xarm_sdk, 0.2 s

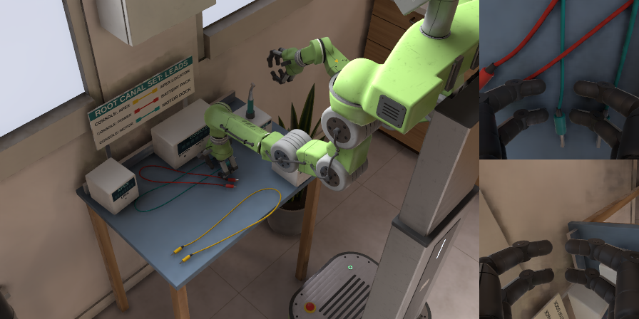R 643 -158 190, 74 5 -67, -66 23 -72, 12, tips 18 -14 131, 18 14 131, -18 14 131, -18 -14 131. L 548 203 1, 0 0 -100, 100 -9 0, 28, tips 18 22 131, 18 -22 131, -18 -19 131, -18 20 131. Base. Camera -427 1088 1445, 48 -49 -73, -71 -71 0
right.set_servo_cartesian([643.1, -158.2, 190.1, -132.9, 11.6, -96.8])
right.set_gripper_position(82)
right.move_thumb(18.2, -14.0, 130.6)
right.move_index(18.4, 14.1, 130.7)
right.move_middle(-18.4, 13.7, 130.6)
right.move_ring(-18.4, -13.9, 130.6)
left.set_servo_cartesian([548.2, 202.9, 1.2, -179.9, 0.1, 84.8])
left.set_gripper_position(187)
left.move_thumb(18.2, 22.0, 130.9)
left.move_index(18.4, -21.7, 131.1)
left.move_middle(-18.4, -19.2, 130.9)
left.move_ring(-18.4, 19.6, 130.8)
base.move(0.0, 0.0, 0.0)

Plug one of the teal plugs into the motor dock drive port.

right.set_servo_cartesian([643.2, -158.2, 190.0, -132.8, 11.6, -96.8])
right.set_gripper_position(83)
right.move_index(18.4, 14.3, 130.8)
right.move_middle(-18.4, 14.0, 130.7)
right.move_ring(-18.4, -14.2, 130.8)
left.set_servo_cartesian([548.3, 202.8, 1.4, -179.9, 0.1, 84.8])
left.set_gripper_position(179)
left.move_thumb(18.2, 22.0, 130.6)
left.move_index(18.4, -21.0, 130.1)
left.move_middle(-18.4, -19.8, 131.0)
left.move_ring(-18.4, 19.8, 130.7)
